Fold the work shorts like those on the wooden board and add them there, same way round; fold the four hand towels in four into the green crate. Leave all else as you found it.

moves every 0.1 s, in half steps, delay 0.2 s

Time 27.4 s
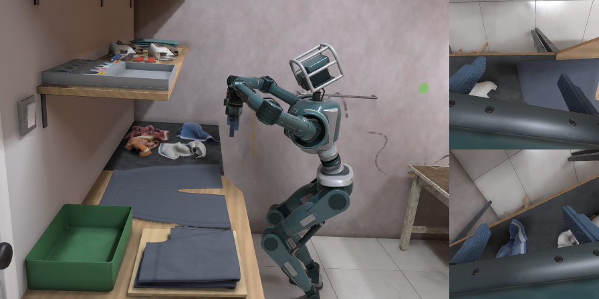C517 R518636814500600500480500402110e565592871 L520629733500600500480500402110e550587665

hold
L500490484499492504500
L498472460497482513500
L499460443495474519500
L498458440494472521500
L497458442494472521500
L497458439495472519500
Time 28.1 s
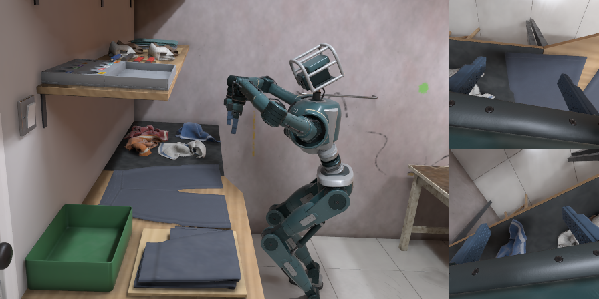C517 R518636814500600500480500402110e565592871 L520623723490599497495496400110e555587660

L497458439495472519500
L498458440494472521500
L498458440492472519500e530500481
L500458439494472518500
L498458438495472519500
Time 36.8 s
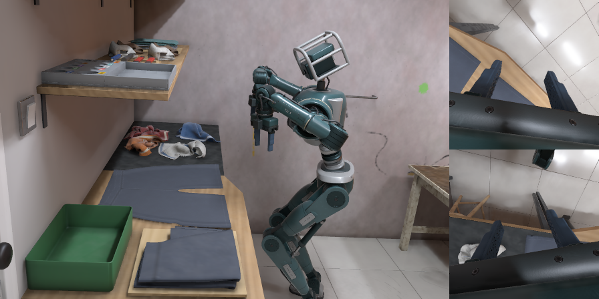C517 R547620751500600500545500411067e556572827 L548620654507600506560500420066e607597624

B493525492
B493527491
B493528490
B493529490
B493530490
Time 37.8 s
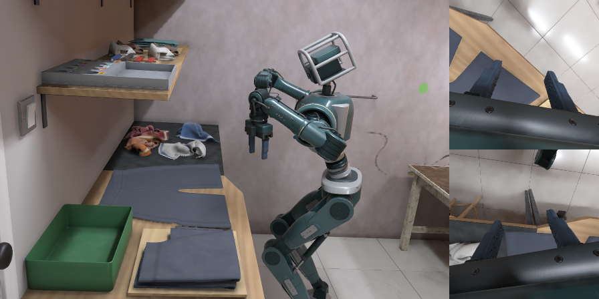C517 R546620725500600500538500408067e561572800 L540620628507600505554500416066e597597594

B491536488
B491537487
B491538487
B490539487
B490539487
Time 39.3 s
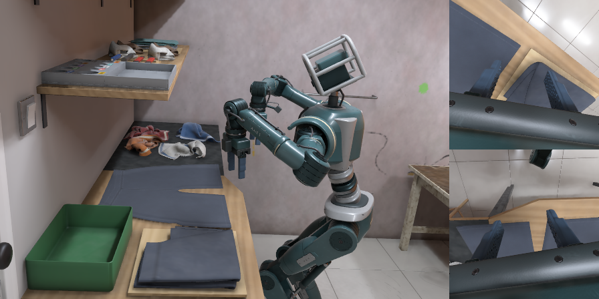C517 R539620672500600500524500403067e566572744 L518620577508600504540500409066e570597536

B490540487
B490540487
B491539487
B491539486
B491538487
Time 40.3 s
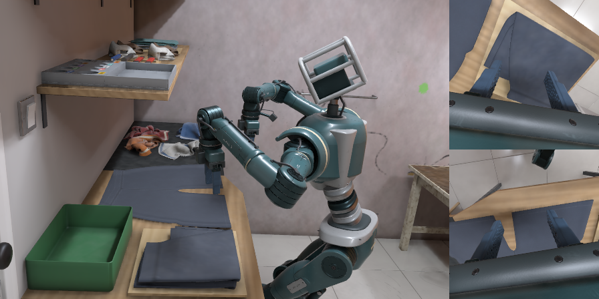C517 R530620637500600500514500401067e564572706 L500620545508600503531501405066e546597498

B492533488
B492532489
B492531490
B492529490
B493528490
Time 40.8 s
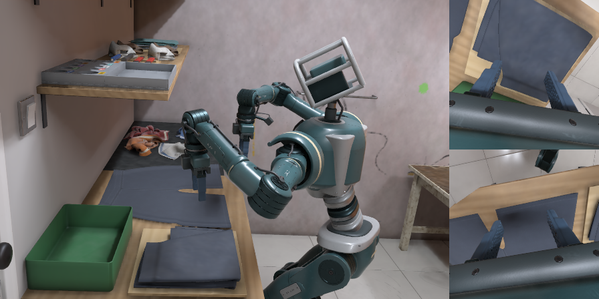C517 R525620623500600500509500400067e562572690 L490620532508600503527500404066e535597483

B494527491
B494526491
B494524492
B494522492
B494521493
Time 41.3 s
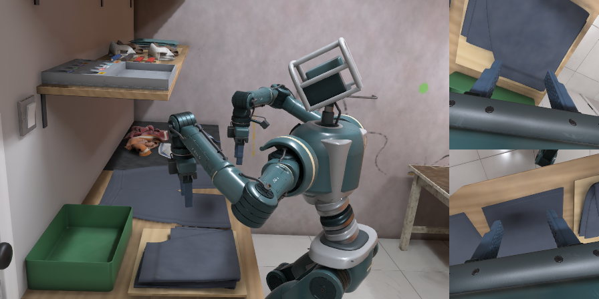C517 R521620611500600500506500400067e559572677 L483621522509600503523501403066e525597471

B495520493
B496518494
B496517494
B496515495
B496513496
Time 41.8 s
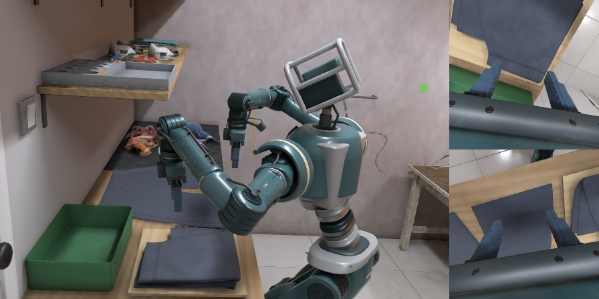C517 R517620603500600500503500400067e557572667 L477621514509600502521501402066e518597462

B497511496
B498510496
B498508497
B498506498
B499504499
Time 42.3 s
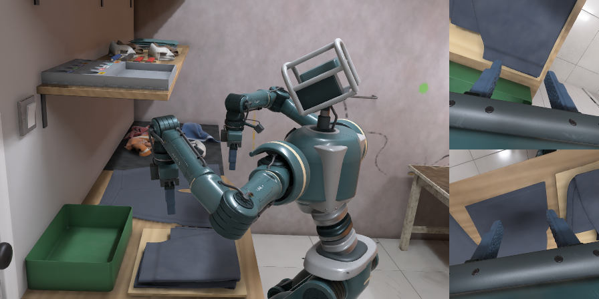C517 R515620598500600500501500400067e556572661 L473620510509600502519501402066e513597457

B500503499
hold
hold
hold
R498512496500500500497 L479506537499502504500e473486512
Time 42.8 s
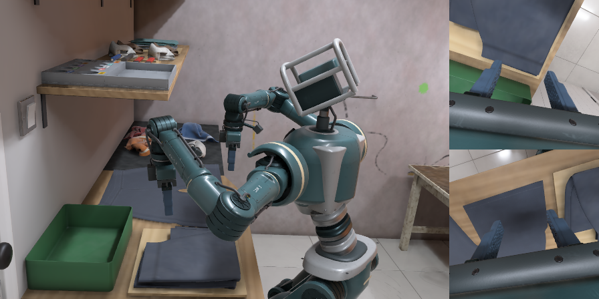C517 R514620597500600500501500400067e556572659 L472621509509600502519501402066e511597455

R496522492 L456514572499504512497e437482532
R496528492500498500500 L447518588497504513500e420496544
R497526490 L449518587500504513500
R497526490 L451518586500504513500
R495526491500498500496 L448516586499504514497
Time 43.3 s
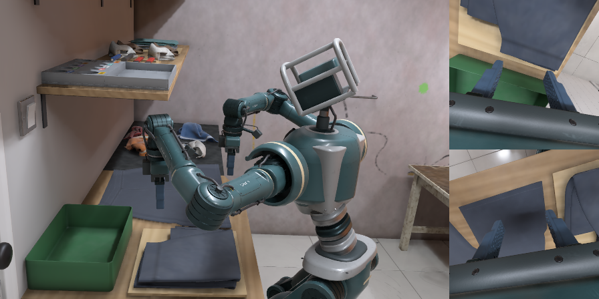C517 R514625595500600500502500400064e554574658 L464623524502600500516500401063e500595461

R495526491 L449516587497504513500
R497524490 L451516586497504513500
R497526490 L449516585499504514500
R497526490500498500497 L449516585499504514497e452516574
R497526490 L451516586499504512500e459504572
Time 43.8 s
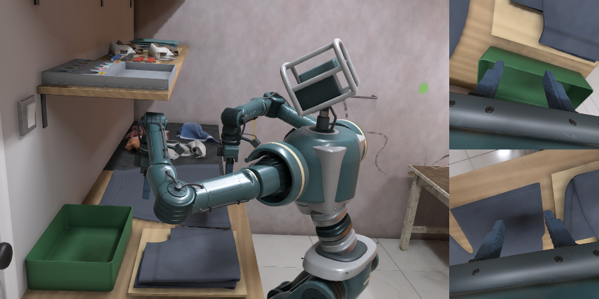C517 R513632592500600500503500400060e552577657 L450628547490599499512500401060e479602480

R496526492 L449514587499504514500e464500576
R496526492 L448514586499506514500e469500575
R497526490 L449518582499506514500
R499528492 L447526568499504512500
R499530492499498502500 L444536555500502510497
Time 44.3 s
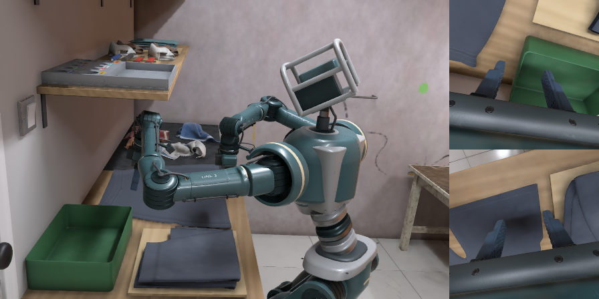C517 R512639590500600500504500400057e549581655 L436632571478598498508500400057e467604502

R499530492 L442540548501502508497
R501532493500500500500 L440542547501502508500
R499532494 L440540547498502509500
R501530493 L442540548498502509500
R502530494 L442540548501502508500
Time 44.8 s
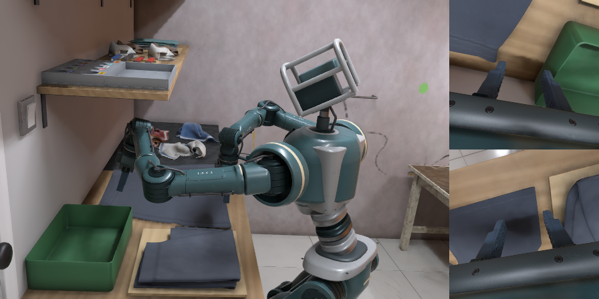C517 R511648588500600500504500400057e548585654 L421642587471596498506500400054e464608518

R501532493 L441542546501502508500
R501532493 L441542546500502510500
R499530494 L445538544500502510500
R501518496 L465522526
L487506507
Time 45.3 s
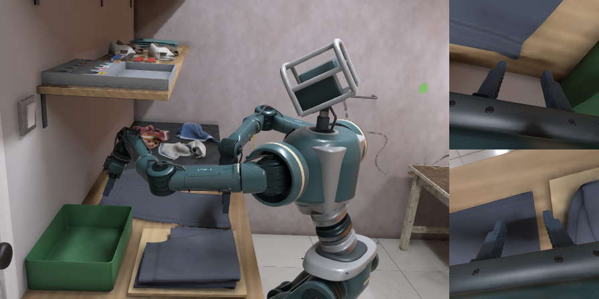C517 R512657586500600500504500400057e546589652 L406653600464593498505500400054e465611536

hold
hold
hold
hold
R500530503 L485540509e505504519
R499558504 L475574519
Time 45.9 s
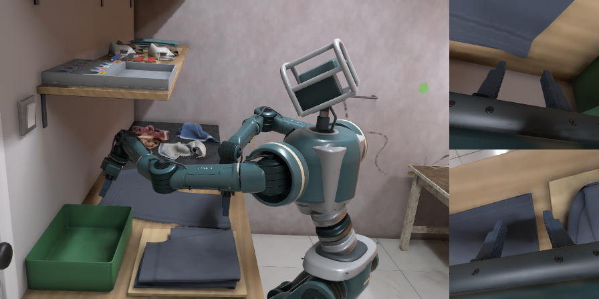C517 R512658586500600500504500400057e545591652 L403655603462593498504500400054e465611541

R499554504 L482566514
R500534503 L493536505
R501524498 L500522500
R501522498 L502522501
L500516500
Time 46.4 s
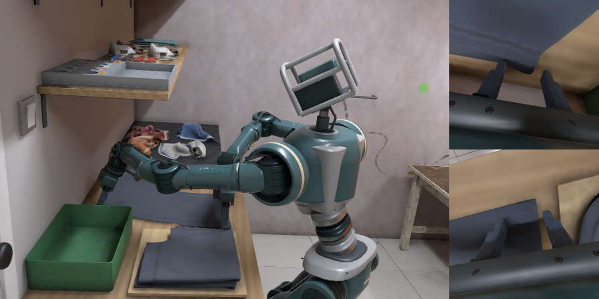C517 R511668587500600500504500400057e545596652 L400667605463593498505500400054e467614547

hold
R500500500
hold
hold
R500502500 L500504500
R500504500 L500506500
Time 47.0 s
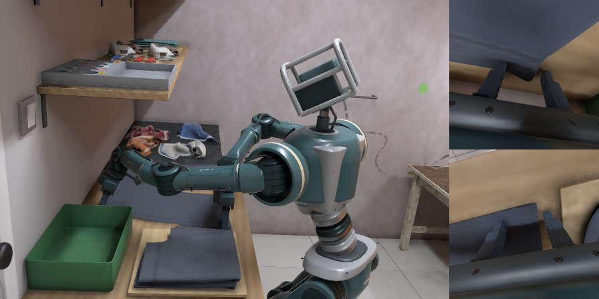C517 R512671586500600500504500400057e545598651 L400670605462593498505500400054e468616548

R500504500
hold
hold
R500504500 L498506499
R500506500 L498508499
L500508500
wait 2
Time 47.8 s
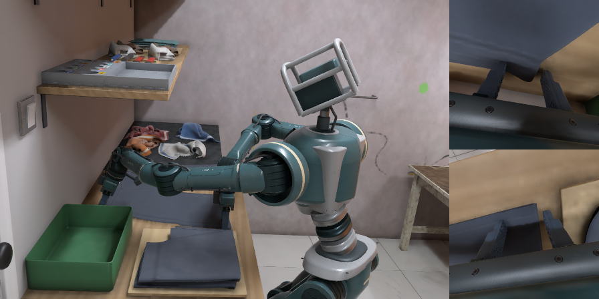C517 R512672586499600500504500400057e544598651 L400671605462593499504501400054e468616548

R499508502 L498512499
R499510502 L498514499
R500510500
hold
hold
R500510500498500499492 L500512500497500498495
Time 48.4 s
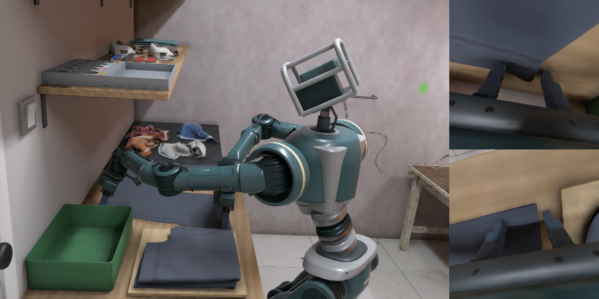C517 R512672586499600501504501400057e544598651 L400671605462592499504501400054e468616548

R499508502497500498486 L500510500497500498489
hold
L499510494497500500500
L499510494497500500497
hold
R500508497
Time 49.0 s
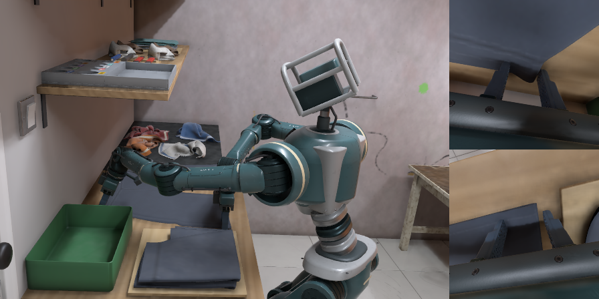C517 R512672587500600501504501400057e544598651 L400671606462593500504501400043e468616548

hold
hold
R500508497497500500490 L499510494497500498494
R500508497497500500490
hold
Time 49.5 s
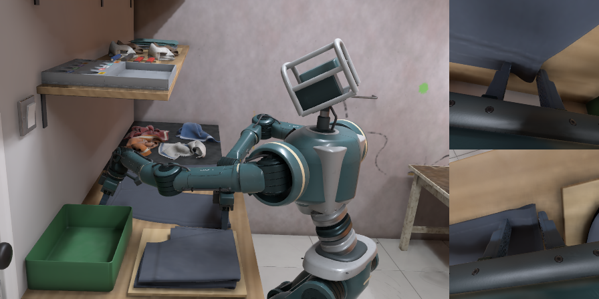C517 R511672587500600501504501400039e544598651 L400671606462593500504501400036e468616548

R501508498498500499503
R501508498498500499496 L498510496497498500494
hold
hold
L499510494498500499500
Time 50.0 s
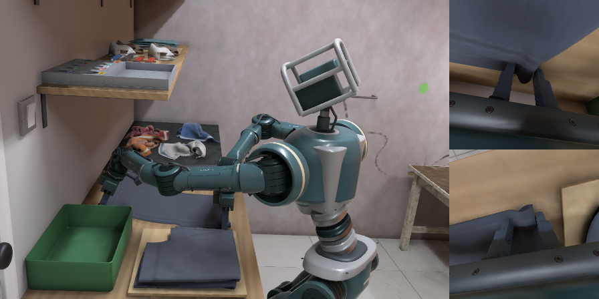C517 R511672587499600501504501400032e544598651 L400671606462593499504501400029e468616548

R500508497498500499492 L499510494498500499493
hold
R502508497
hold
R501508498498498499495 L497510495498500499494
hold
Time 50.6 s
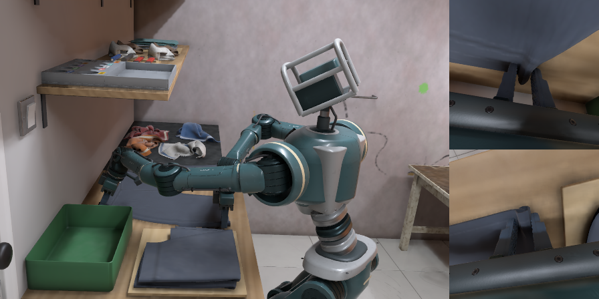C517 R511672587499600501504501400023e544598651 L400671606462593499504501400023e468616548

R501508498498500499492 L498510496497500500493
hold
R501510498498500499493 L498510496498498499495
R501510498498500499493
R501510498498500499494
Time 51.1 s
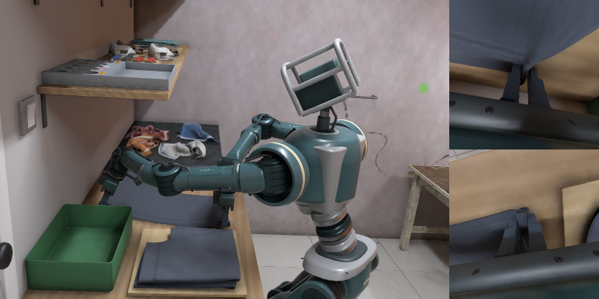C517 R511672587499600501504501400014e544598651 L400671606462592499504501400012e468616548

R501510498498500499494
R501510498498500499494
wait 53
R499492502 L497500498497498500500
R498476503498496499500 L497492500499496502500
R498466506 L498482503499496502500
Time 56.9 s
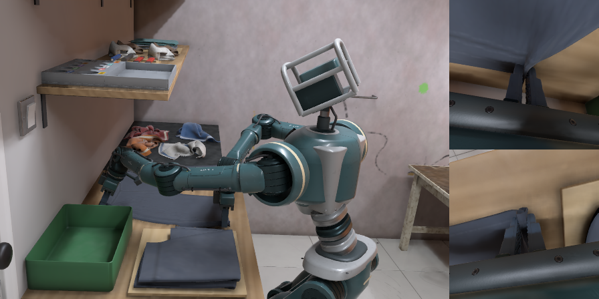C517 R512672587500600500505500400011e544598651 L400671606462593499504501400007e468616548

R501460506500496500500 L499476504499496504500
R500454510 L498472509
R498450516 L497470510499498504500
R498448519 L499468512499500507500
R498448522 L500470513499500507500
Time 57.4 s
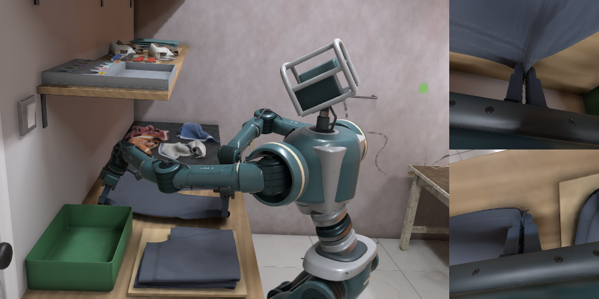C517 R511661589500600500507500400004e546593653 L399665607460592497507500400006e468614549

R497448520 L497470510499500507500
R497448520e516468515 L497470513499500507500
R497454526496500499500 L498474516
R497458530493500499500 L498476519499500504500
R496462535493500499500 L498478522499500504500
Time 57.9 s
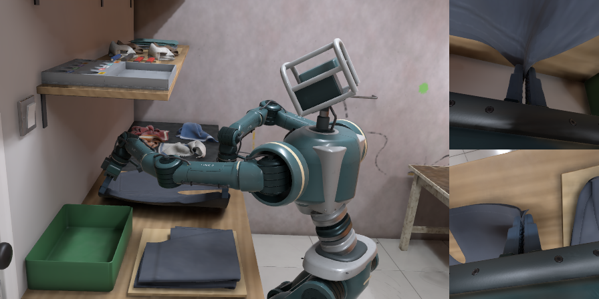C517 R510647594500600499508499400004e550585658 L399657610455589497508500400006e468611551

R496460535491500498500 L497478520499500504500
R497460533491500498500 L497478520
R497460533490500500500 L497476520500500503500
R496462535490500500500 L498478519501500506500
R497464533493500499500 L496480518
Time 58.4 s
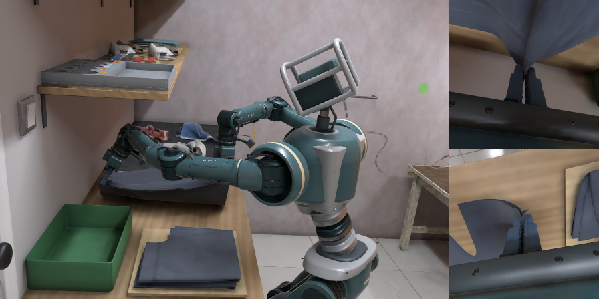C517 R510636604501600491508491401004e557583666 L399650616452588496507500400006e470607557

R498478519496500499500 L499488512
hold
hold
L498500499
R500500500
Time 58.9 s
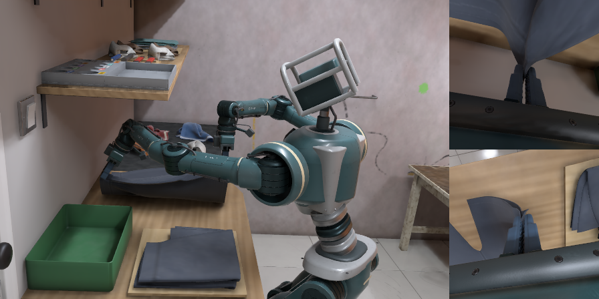C517 R509629609501599486508486401004e561582670 L398647619451587496507500400006e472605562

hold
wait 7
B503497500
B509491500
B515484500
B521478500
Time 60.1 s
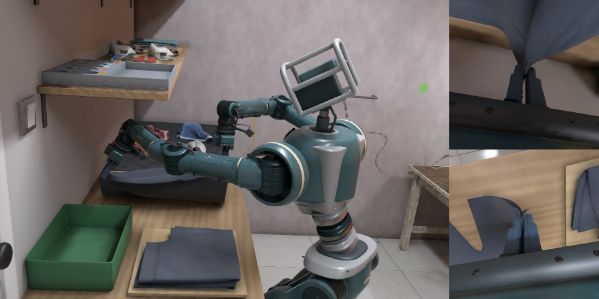C517 R509629610501599486508486401004e561582670 L398647620450587497508500400006e472605562

B526474500
B530470500
B532467500
B533466500
B532467500
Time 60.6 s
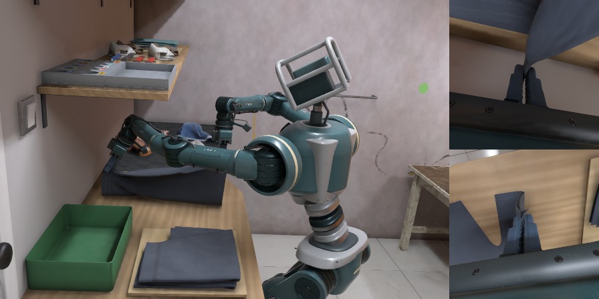C517 R507629629501599486508486401004e559582687 L396647639451587496508500400006e470605579

B530469501
B527472501
B523476500
B518482500
B512488500
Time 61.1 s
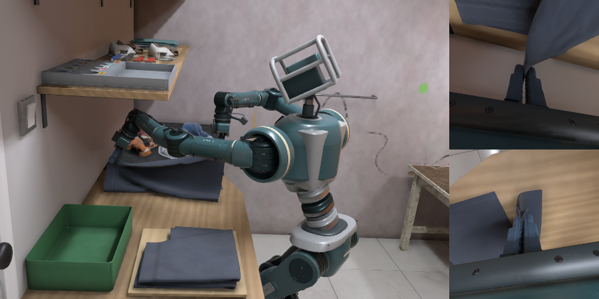C517 R505630653501599486508486401004e557582712 L394647663451587496508500400006e468605604

B505494500
hold
hold
hold
hold
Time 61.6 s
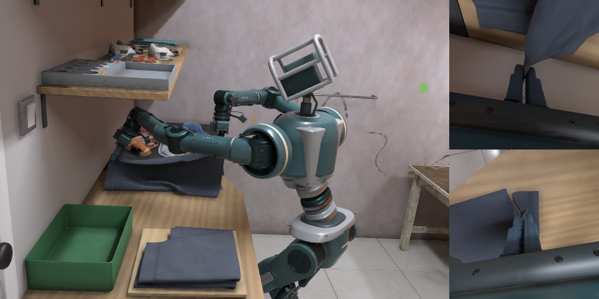C517 R505629659501599486508486401004e557582720 L394647669450587496508500400006e468605612

hold
hold
hold
hold
hold
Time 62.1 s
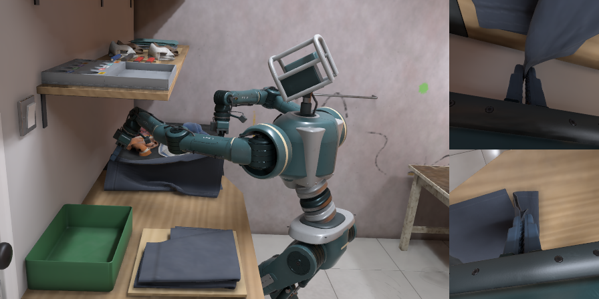C517 R505630659501599486508486401004e557582720 L394647669450587496508500400006e468605611

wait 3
L500500497
L501500496 B501499500
L501500493 B502498500
L501500493 B503497500
L499500489 B504496500
L500500487 B505495500
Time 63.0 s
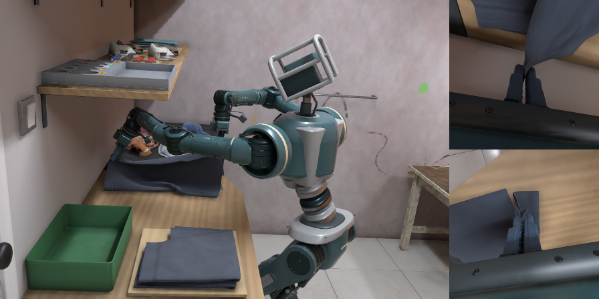C517 R505629659501599486508486401004e557582720 L394647668450587496508500400006e467605611

L501500486 B505494500
L501500483 B506493500
L502500478 B507492500
L500500477 B508491500
L501500476 B508491500
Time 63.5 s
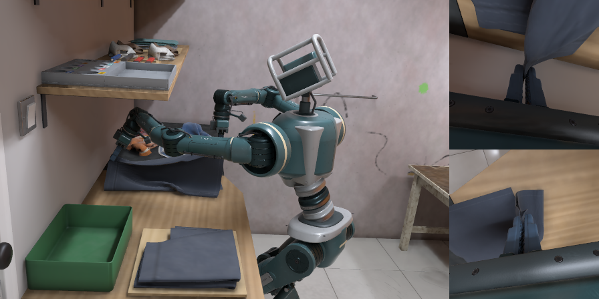C517 R505629663501599486508486401004e557582724 L394647668450587496508500400006e464606609

L503500474 B508491500
L501502473 B509490500
L499500472 B510489500
L502500471 B510489499
L502500468 B511488499
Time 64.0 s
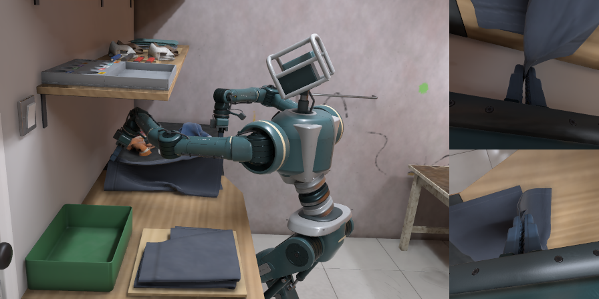C517 R504629670501599486508486401004e556582731 L394647668450587496508500400006e461608607

L500500467 B511488500
L502500468 B511488500
L503500467 B511488500
L502500466 B511488500
L500500467 B511488500
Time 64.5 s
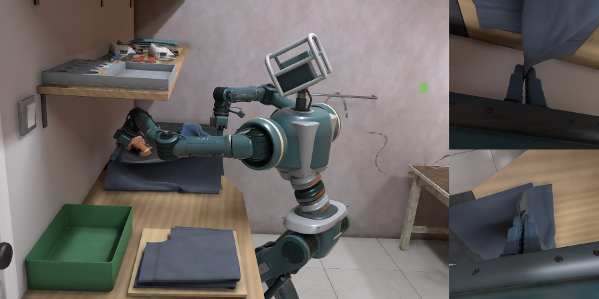C517 R504630679501599486508486401004e556582740 L394647669450587496508500400006e459609606

L500500467 B511487500
L503500467 B511487500
L502500468 B511488500
L502500468 B511489500
L502500468e499494472 B511489500
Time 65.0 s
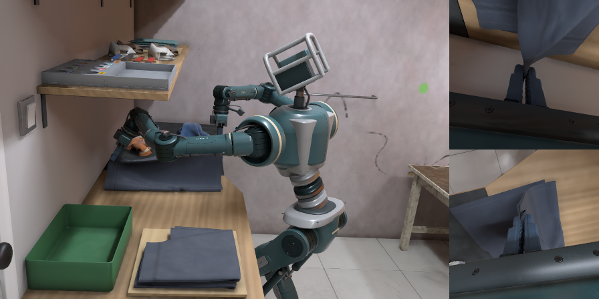C517 R503630688501599486508486401004e556582749 L394647669450587496508500400006e458610606

L501500470 B510489500
L501500473 B509489499
L501500473 B509489499
L501500473 B509490500
L500500477 B508491500
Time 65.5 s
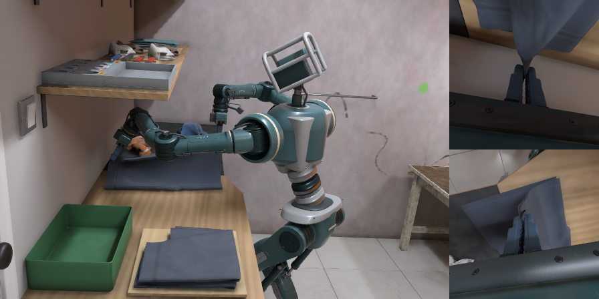C517 R503630697501599486508486401004e555582757 L394647669450587497507500400006e458610606

L500500477 B507492500
L500500480 B507493500
L499500482 B506494500
L500500484 B505494500
L501500486 B504495500
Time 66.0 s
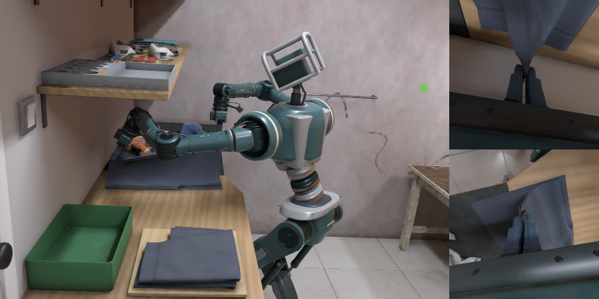C517 R503629703501599486508486401004e555582764 L394647669450587496507500400006e459610607

L500500490 B504496500
L499502492 B503497500
B502498500
L498500496
L498500499500500500500
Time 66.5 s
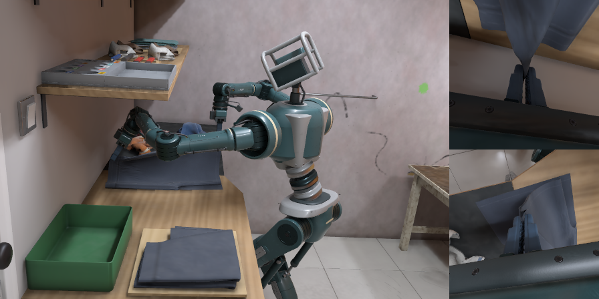C517 R502630706501599486508486401004e555582767 L394647670450587497507500400006e459610607

L498500499
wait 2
R500500500 L500500500500500500500
hold
R501490483 L500494490
R502478458 L502486478497498500500
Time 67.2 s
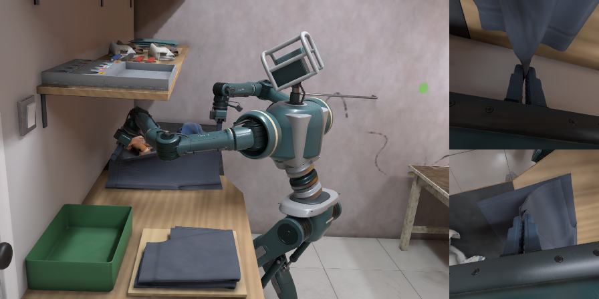C517 R502630707501599486508486401004e555582767 L394647670451587497507500400006e459610607

R503468441 L501482470497496500500
R502468438 L501482470497496500500
R501470440500498500500 L502480471494498501500
R501468440 L502480471494498501500
R503468441 L501480470
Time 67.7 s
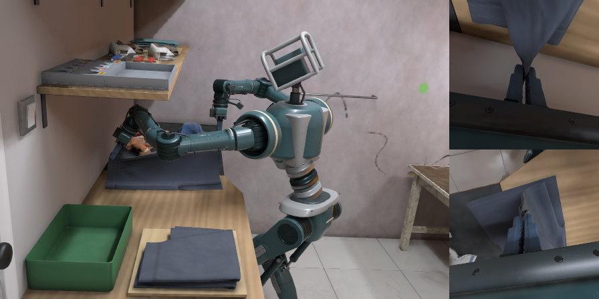C517 R503624696501599486508486401004e550578761 L395644664451587494509499400006e460609603

R503470441 L502480471497498500500
R503470441 L502480471496496499500
R501468440 L502482471
R501468440 L502482471497498500500
R501470440500498500500 L501482470496496502500
